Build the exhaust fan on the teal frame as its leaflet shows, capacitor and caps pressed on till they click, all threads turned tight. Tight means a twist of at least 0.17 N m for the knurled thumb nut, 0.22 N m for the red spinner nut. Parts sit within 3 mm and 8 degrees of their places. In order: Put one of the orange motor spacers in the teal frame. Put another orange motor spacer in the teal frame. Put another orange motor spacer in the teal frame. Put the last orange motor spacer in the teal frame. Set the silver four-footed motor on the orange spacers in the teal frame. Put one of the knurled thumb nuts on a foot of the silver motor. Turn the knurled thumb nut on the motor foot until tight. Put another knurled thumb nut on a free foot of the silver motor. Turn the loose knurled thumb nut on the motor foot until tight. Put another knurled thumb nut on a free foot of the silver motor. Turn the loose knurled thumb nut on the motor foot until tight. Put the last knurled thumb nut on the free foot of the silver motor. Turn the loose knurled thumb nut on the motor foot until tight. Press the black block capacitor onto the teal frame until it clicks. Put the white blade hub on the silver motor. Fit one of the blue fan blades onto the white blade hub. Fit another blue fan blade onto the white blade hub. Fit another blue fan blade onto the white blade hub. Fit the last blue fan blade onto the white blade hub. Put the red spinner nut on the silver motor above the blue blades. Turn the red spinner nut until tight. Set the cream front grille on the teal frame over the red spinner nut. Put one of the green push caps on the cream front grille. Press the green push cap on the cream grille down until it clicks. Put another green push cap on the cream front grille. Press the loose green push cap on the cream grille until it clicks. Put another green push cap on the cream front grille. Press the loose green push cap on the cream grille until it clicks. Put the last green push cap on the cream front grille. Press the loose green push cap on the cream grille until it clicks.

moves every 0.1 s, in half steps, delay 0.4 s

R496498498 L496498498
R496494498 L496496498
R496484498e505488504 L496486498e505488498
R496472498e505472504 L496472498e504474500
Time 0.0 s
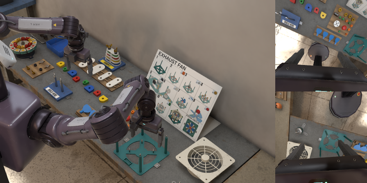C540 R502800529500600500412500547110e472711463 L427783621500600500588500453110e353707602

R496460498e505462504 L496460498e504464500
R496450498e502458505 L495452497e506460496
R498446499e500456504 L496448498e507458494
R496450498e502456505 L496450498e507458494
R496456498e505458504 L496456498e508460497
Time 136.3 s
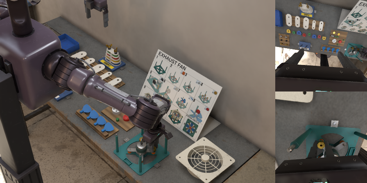C540 R512854564500600500430500429023e498739505 L446747672500600500573500431110e371668664

R498498502500392500500
R498498500500392498500
R498498498500390498500
R498498498500390500500
R498496502500398500490
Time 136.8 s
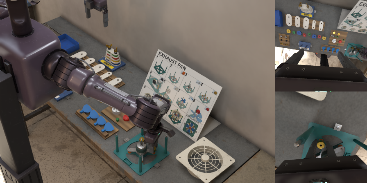C540 R511854563500600500465500406031e499739505 L446747672500600500573500431110e371668664

R496498501500434500500
R496498499500480500500
R498498500500538500500
R498498500500586500500e501502504
R498498500500606500497
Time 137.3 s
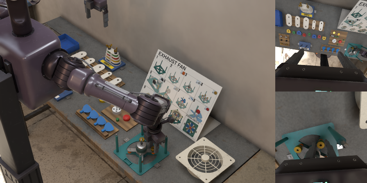C540 R512854564500600500561500421031e500737507 L446747672500600500573500431110e371667664

R498498500500608500500
R498498500500608500500
R498498500500610500500
R498498500500610500500
R498498500498602500508
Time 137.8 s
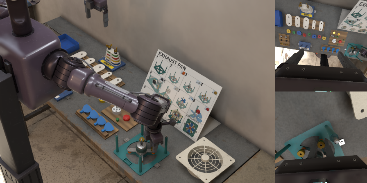C540 R512854564500600500524500403023e500737506 L446747672500600500573500431110e371668664

R498498500498566500500
R498498500500520500500
R496498499500462500500
R496498497500414500500
R496498499500394500500e508490512
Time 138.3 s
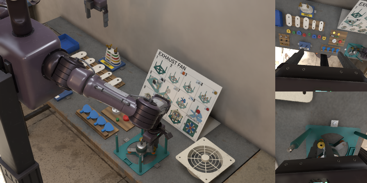C540 R512854564500600500430500429023e498740505 L446747672500600500573500431110e371668664

R496498499500392500500
R498498502500392498500
R498498500500392498500
R498498500500392500500
R496498499500398500490
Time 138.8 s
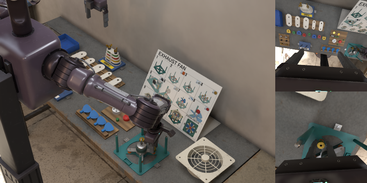C540 R511854563500600500465500406031e499738505 L446747672500600500573500431110e371667664

R498498502500432500500
R498498500500480500500
R496498499500538500500
R496498499500586500500
R496498499500604500500e500506502
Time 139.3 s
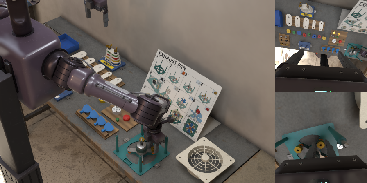C540 R512854564500600500561500421031e500737507 L446747672500600500573500431110e371667664

R498498500500608500500
R498498500500610500496
R498498500500610500500
R498498500500608500500
R498498500500602500510
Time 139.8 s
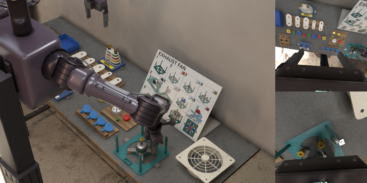C540 R512854564500600500524500403023e500737506 L446747672500600500573500431110e371668664

R498498500500566500508
R498498500500522500500
R498498500498462500500
R496498499498414500500e508490512
R496498499500396500500
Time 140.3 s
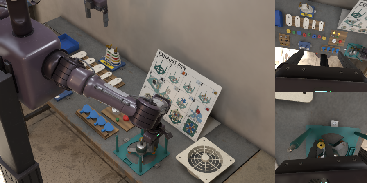C540 R512854564500600500430500429023e498740505 L446747672500600500573500431110e371668664

R498498500502392500500
R496498499500390498500
R496498499500392498500
R498498502500392500500
R498498500500398500489
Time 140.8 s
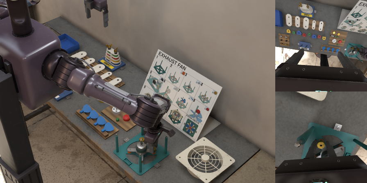C540 R512854564500600500465500406031e499738506 L446747672500600500573500431110e371668664

R498496500500434500500
R496498499500480500500
R496498499500538500500
R498498500500586500500
R498498500500604500500e500504502
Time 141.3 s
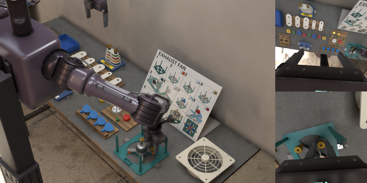C540 R512854564500600500561500421031e500737507 L446747672500600500573500431110e371668664

R498498500500608500497
R498498500500610500500
R498498500500610500500
R498498500500608500500
R498498500500602500508
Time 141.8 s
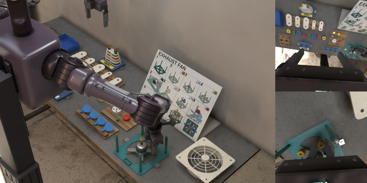C540 R512854564500600500524500403023e500737506 L446747672500600500573500431110e371668664

R498498500500568500500
R498498500498528500500
R498498500498508500500
hold
hold
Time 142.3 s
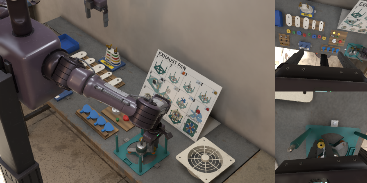C540 R512854564500600500430500429023e498739505 L446747672500600500573500431110e371668664

R496498499
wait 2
R496498499500454500500
R496498499500408500500
R498498500502392498500e508490512
R498498500502392500500
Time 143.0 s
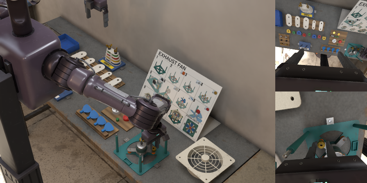C540 R512854564500600500421500439031e498740505 L446747672500600500573500431110e371668664

R498498502500392500500
R496498499500390498500
R498496500500390498500
R498498500500398500490
R498498502500434500500
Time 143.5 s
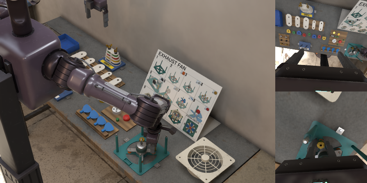C540 R512854564500600500485500401031e499738506 L446747672500600500573500431110e371668664

R496498499500480500500
R496498499500538500500
R498498500500586500500
R498498500500606500500
R498498500500608500500e500504502
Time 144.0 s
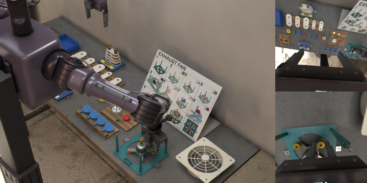C540 R512854564500600500568500427031e500737507 L446747672500600500573500431110e371668664

R498498500500608500497
R498498500500608500500
R498498500500610500500
R498498500500602500508
R498498500500566500500
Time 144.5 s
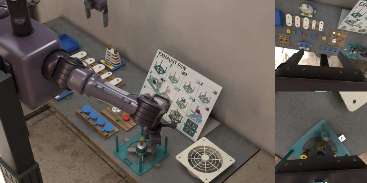C540 R511854564500600500503500400023e499738506 L446747672500600500573500431110e371668664

R498498500500520500500
R498498500500462500500
R496498499500416500500
R496498499500396500500
R496498499500390498500e508492514
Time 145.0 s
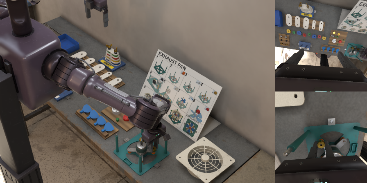C540 R511854564500600500424500435023e498740505 L446747672500600500573500431110e371668664

R498498502500390498500
R498498500500392500500
R496498499500392500500
R496498499500398500490
R498498500500434498500
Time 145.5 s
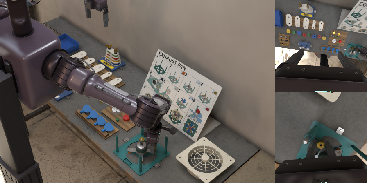C540 R512854564500600500485500401031e499738506 L446747672500600500573500431110e371667664

R498498500500480498500
R498498500500538500500
R496498499500584500500
R496498499500604500500
R496498499500608500497e500506502
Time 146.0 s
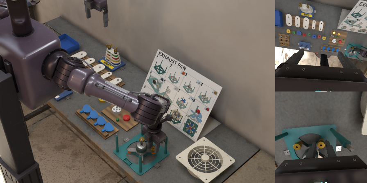C540 R512854564500600500568500427031e500736507 L446747672500600500573500431110e371667664

R496498499500610500500
R496498499500610500500
R496498499500610500500
R496498499500602500508
R496498499500566500500
